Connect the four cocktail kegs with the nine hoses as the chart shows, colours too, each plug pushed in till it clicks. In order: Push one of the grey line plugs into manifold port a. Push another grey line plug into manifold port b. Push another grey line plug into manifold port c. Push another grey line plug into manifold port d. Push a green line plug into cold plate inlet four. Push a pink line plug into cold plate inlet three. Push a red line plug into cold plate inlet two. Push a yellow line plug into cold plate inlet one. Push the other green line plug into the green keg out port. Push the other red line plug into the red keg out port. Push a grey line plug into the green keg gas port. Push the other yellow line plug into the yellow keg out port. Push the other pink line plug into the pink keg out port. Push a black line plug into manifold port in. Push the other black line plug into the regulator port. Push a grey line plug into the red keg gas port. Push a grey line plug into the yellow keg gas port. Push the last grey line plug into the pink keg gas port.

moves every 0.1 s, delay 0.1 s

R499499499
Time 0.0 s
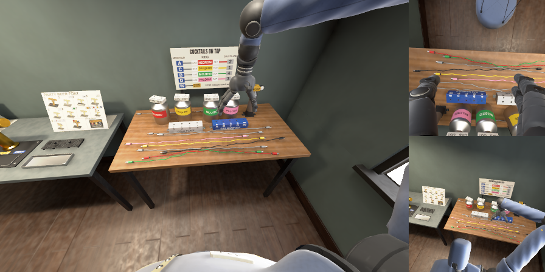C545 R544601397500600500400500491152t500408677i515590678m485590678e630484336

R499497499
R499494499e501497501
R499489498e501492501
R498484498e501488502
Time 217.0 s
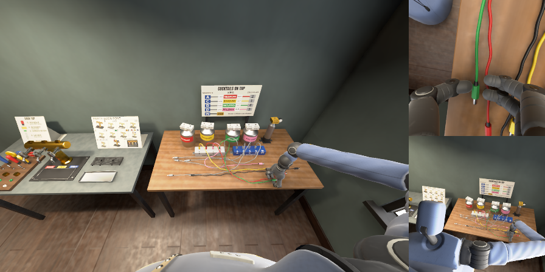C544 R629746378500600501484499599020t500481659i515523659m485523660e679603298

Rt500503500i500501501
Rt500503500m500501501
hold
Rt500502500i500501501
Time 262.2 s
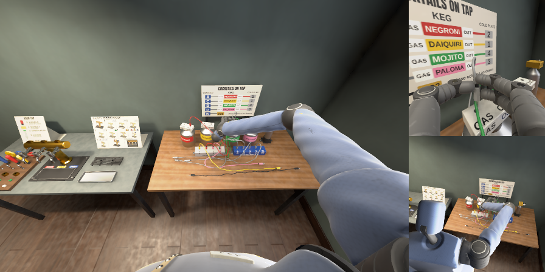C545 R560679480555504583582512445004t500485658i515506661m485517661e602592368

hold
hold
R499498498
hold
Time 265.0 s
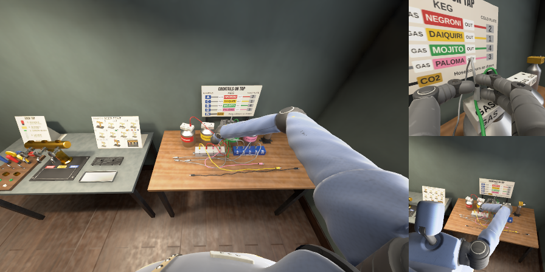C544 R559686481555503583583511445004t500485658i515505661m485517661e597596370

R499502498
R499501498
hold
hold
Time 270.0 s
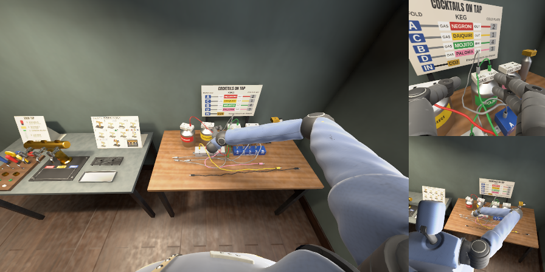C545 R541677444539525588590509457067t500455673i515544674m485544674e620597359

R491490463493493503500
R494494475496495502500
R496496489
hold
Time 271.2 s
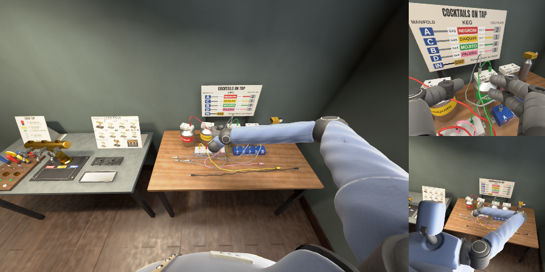C545 R538669441535527590592507462045t500465662i515532661m485532661e629598355

R507519539510511490500t500502498i500494499m500494499e453504522
R514522537510511490500t500502500i500496500m500496500
R520520536508511492500t500506500i500498500m500498500
R522517533504507496500t500501500i500497500m500497500
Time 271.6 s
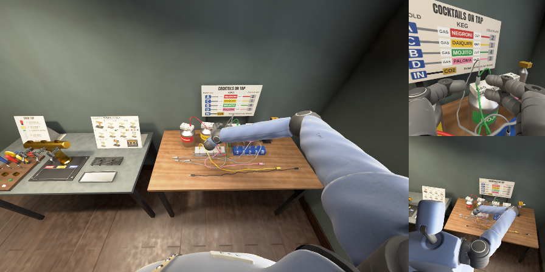C545 R544677458551508585586501448034t500469659i515525660m485525660e611598363

R521515529t500503498i500494498m500495498
R517511524500500500500t500501500i500499500m500499500
R512507518t500507498i500496498m500496498
R505503509t500502501i500503501m500502501
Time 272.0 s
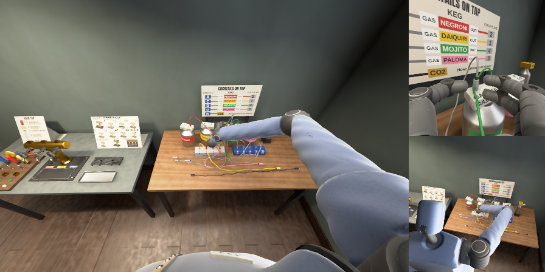C545 R552684470555504583583500444027t500472658i515522659m485522659e602598366

R501501502t500501501
hold
hold
hold
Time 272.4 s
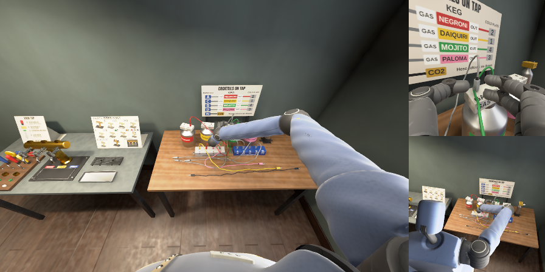C545 R554685472555505583583500445027t500474659i515524660m485523660e601598366

R505500507m500501500
R510501515499500501500
R511501517
R509501513
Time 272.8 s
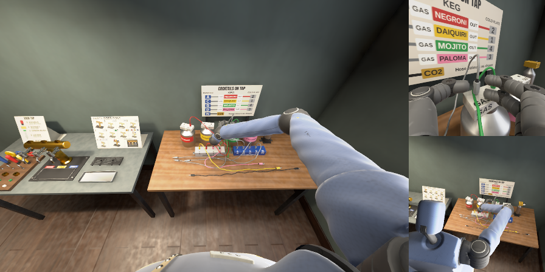C545 R556686477555506583583500445027t500474659i515524660m485524660e601597367

R505499507
hold
R499498499
hold
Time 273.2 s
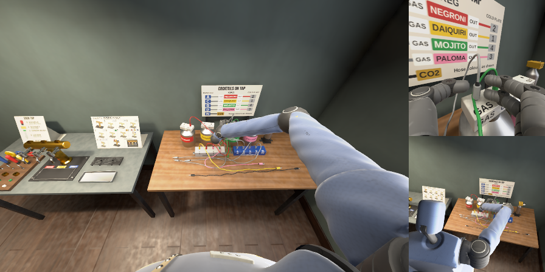C545 R558686480555506583583500445027t500474659i515524660m485524660e600596368

Rt500505500i500496500m500496500
Ri500495500m500495500
Rt500505500i500495500
Rt500503500i500495500m500495500
Rt500503500i500495500m500495500
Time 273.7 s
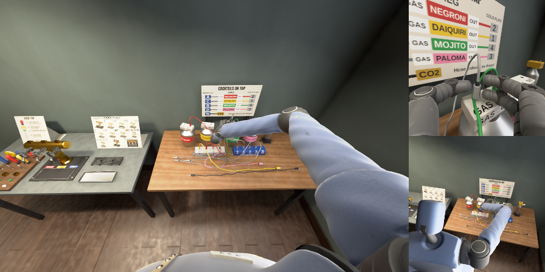C545 R558686480555507583583500445019t500479659i515520660m485520660e599596368

Rt500503500i500495500m500495500
Rt500503500i500495500m500499500
Rt500504500i500495500m500501500
Rt500499500i500495500
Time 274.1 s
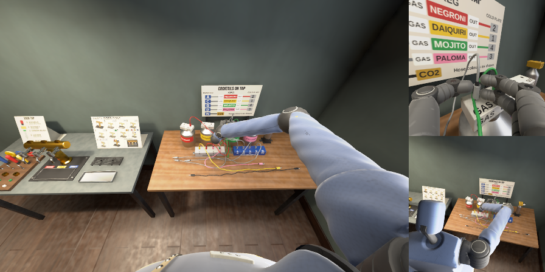C545 R558686480555507583583500445012t500481659i515515660m485517660e600596368

Ri500495500
Rt500498499i500494499
Ri500494499
Rt500504498i500497498m500497499
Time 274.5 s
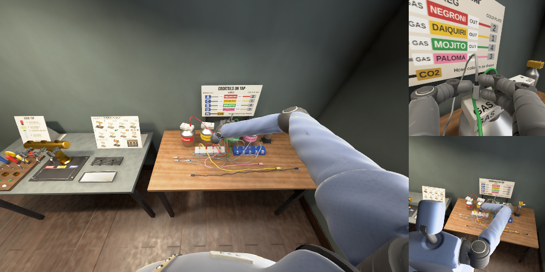C545 R558686480555507583583500445011t500481659i515511661m485518660e600596368

Rt500510496i500494496m500493497
Rt500514493i500491494m500490495
Rt500513493i500490494m500491495
Rt500513493
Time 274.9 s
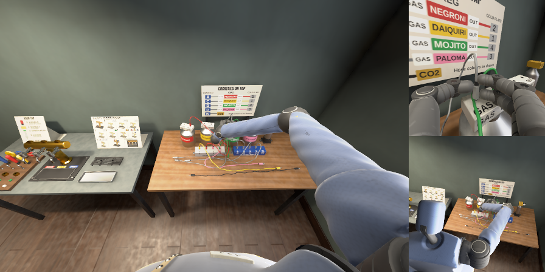C545 R558686480555507583583500445007t500483658i515510660m485515659e599596368

Rm500491496
Ri500489494
hold
hold
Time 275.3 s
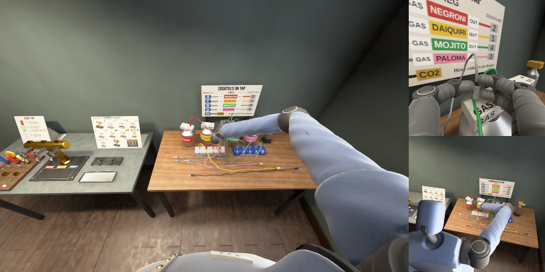C545 R558686480555507583583500445006t500484658i515510660m485515659e599596368

R499497498
R499495498
R499494499
R499493499t500513493i500488494m500490495
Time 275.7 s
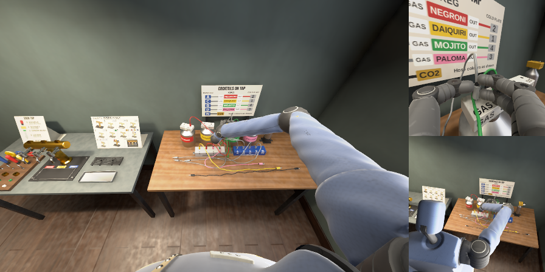C545 R558686479555507583583500445006t500484658i515510660m485515660e600595367

R499492499t500515491i500487492m500489494
R499492498t500516490i500486491m500487493
R499494498
R499495499
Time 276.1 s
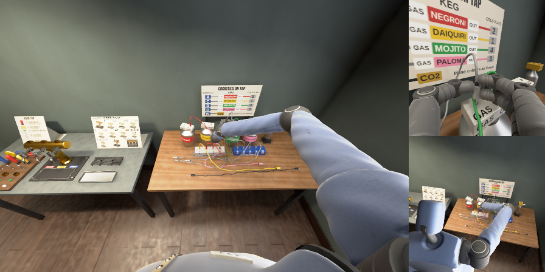C545 R558683479555507583583500445006t500484658i515510660m485515660e601594367

R499494499i500485491
R499493499
R500491499
R499490499500500500500
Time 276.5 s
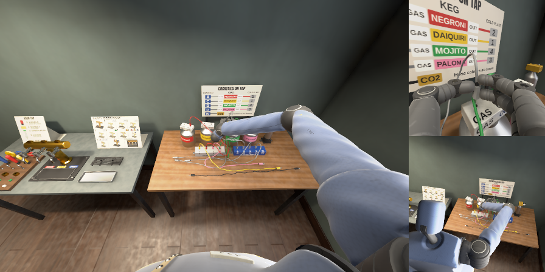C545 R558682479555507583583500445005t500485658i515510660m485515660e602593367

R499490499
R499491499
R499493499
hold
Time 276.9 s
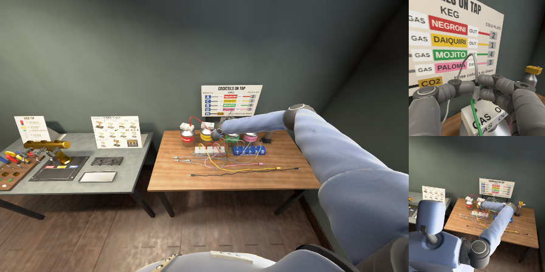C545 R558678480555507583583500445005t500485658i515510660m485515660e604592367

hold
hold
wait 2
R499488498
R499478498
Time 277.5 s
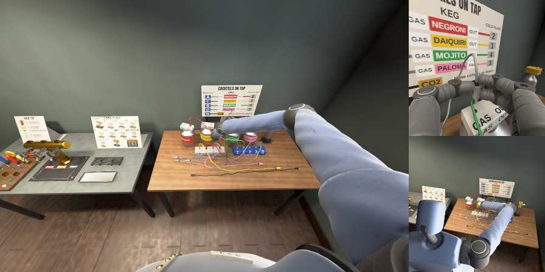C545 R558677480555507583583500445005t500485658i515510660m485515660e604592367

R497471499
R492471498
R484476498
R476483498
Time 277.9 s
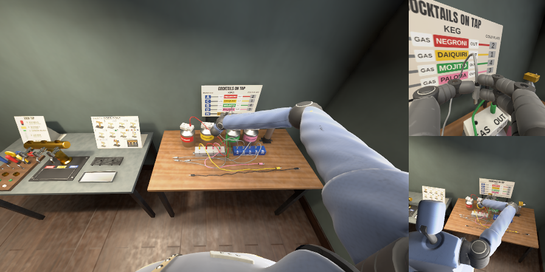C545 R556666479555507583583500445005t500485658i515510660m485515660e608588367

R470491499
R469497499
R472500498
R478501498
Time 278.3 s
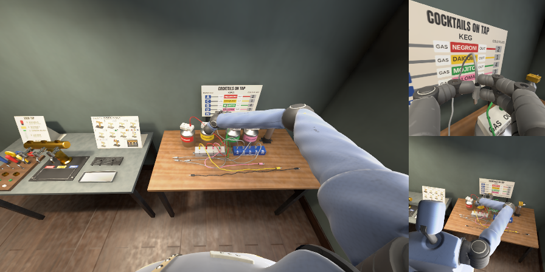C545 R544663479555507583583500445005t500485658i515510660m485515660e603592368

R487500498
R496498498
hold
hold
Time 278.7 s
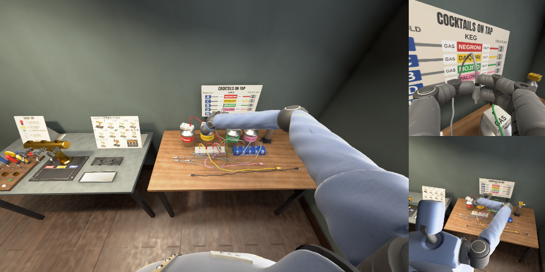C545 R540664479555507583583500445005t500485658i515510660m485515660e599594368

R499498499
hold
hold
R500506503500504499500
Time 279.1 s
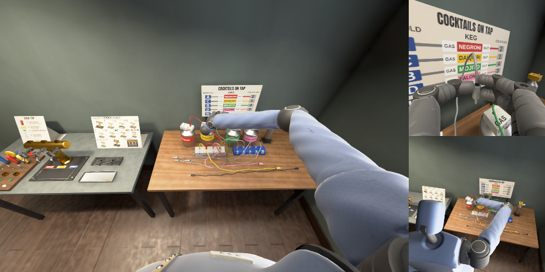C545 R540664479555507583583500445005t500485658i515510661m485515660e598594368

R500514507500509498500
R499520508500513498500
R500522508500515498500
R500522508500514498500e456529497
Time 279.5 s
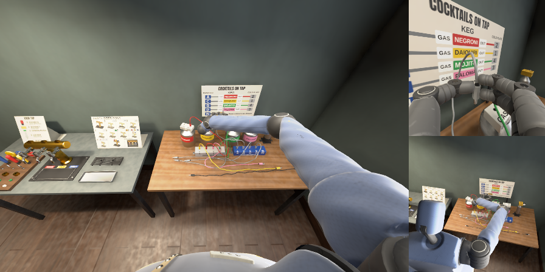C545 R541669482565506576576499435005t500485657i515510661m485515660e589603368

R501520506500512498500
R504517503500507499500
R507514500
R512510498
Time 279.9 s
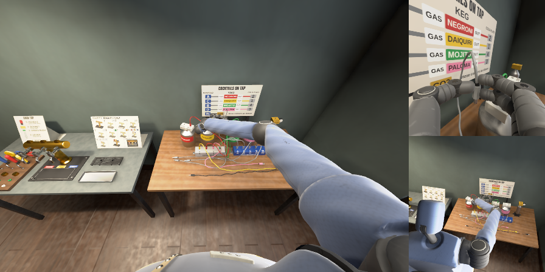C545 R543679485577505563563497423005t500485657i515510661m485515660e575613366

R516506497
R517502496
R516499494
R514498490
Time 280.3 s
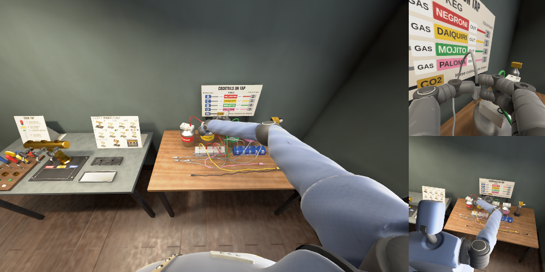C545 R550682484577505564564497423005t500485657i515510661m485515660e578613366

R513498487
R511499485
R509499483
R508498482
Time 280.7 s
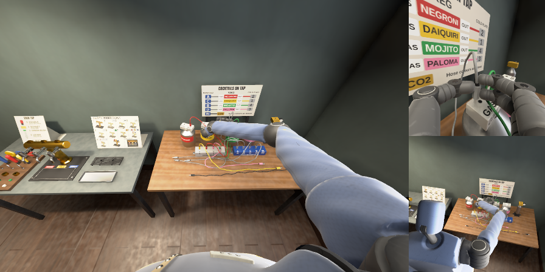C545 R555682480577505564564497423005t500485657i515510661m485515660e588614364

R507498482
R507498483
R507499483
R506499483
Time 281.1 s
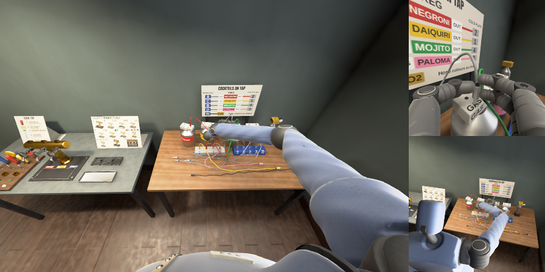C545 R559682472577505564564497423005t500485657i515510661m485515659e596615361

R504499485
R498496497
R492495510
R490494517
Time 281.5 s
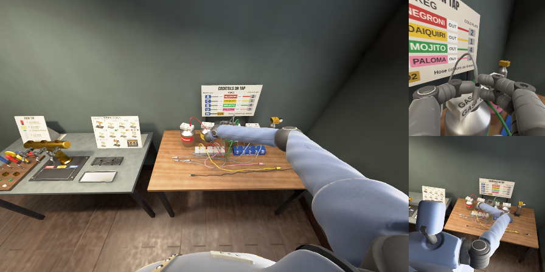C545 R560682469577505564564497423005t500485657i515510661m485515659e600616360

R493494519
R499495518
R503496515
R503496508
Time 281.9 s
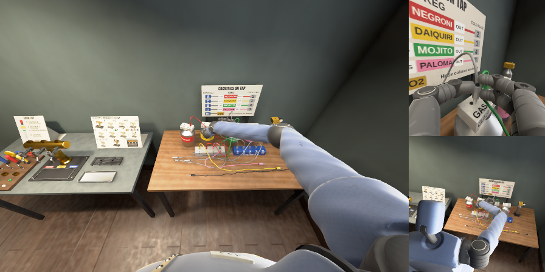C545 R558681477577505563563497423005t500485657i515510661m485515659e593614363

hold
R500498499
hold
hold
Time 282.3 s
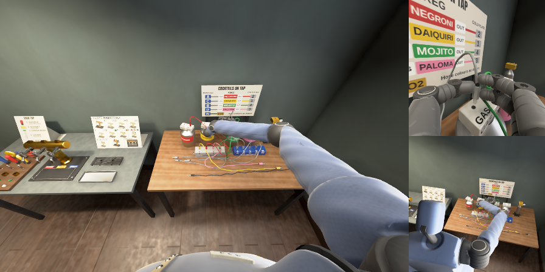C545 R559680479577505563564497423005t500485657i515510661m485515659e592613363

hold
hold
hold
hold
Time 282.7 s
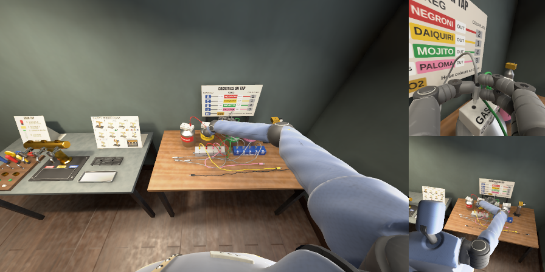C545 R559680479577505564564497423005t500485657i515510661m485515659e592613363

hold
R499500493
R500503487
R503503485
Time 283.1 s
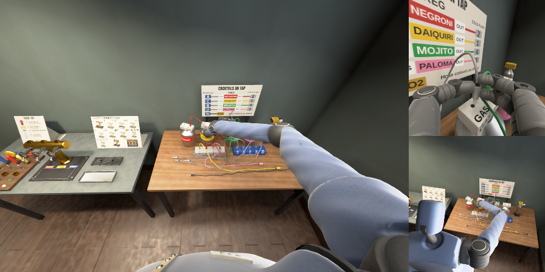C545 R559681477577505564564497423005t500485657i515510661m485515659e592613363

R505501487
R509501489
R512500491
R514499494
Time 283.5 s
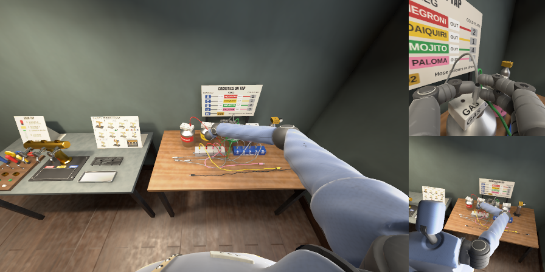C545 R562682473577505564564497423005t500485657i515510661m485515659e597615361

R513498495e510495499
R513498496
R511498497
R500498499
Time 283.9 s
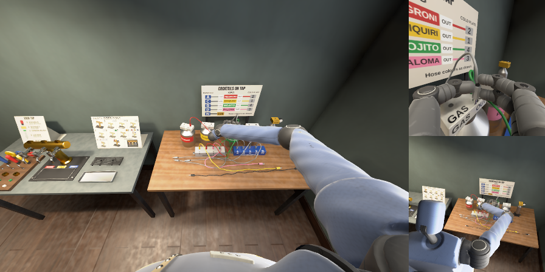C545 R568683471577505564564497423005t500485657i515510661m485515659e603614360

R489496501
R483496503
R482496505
R484495509
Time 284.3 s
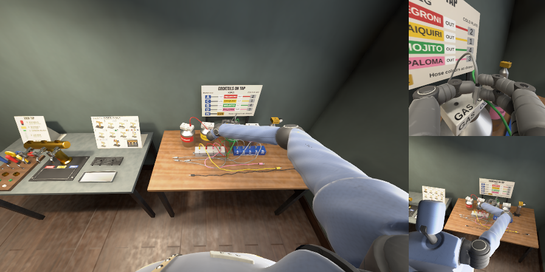C545 R565682472577505564564497423005t500485657i515510661m485515659e601614360

R488495511
R491495512
R494495511
R496496507
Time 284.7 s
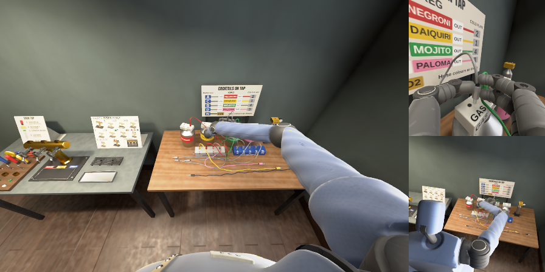C545 R560681478577505563563497423005t500485657i515510661m485515659e594614363

hold
hold
hold
hold
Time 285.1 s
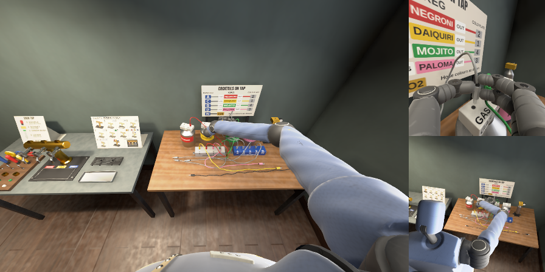C545 R559681479577505564564497423005t500485657i515510661m485515659e592613363

R498500500497505499500
R497502502495509499500
R496504501497506499500
R497505498499502499500
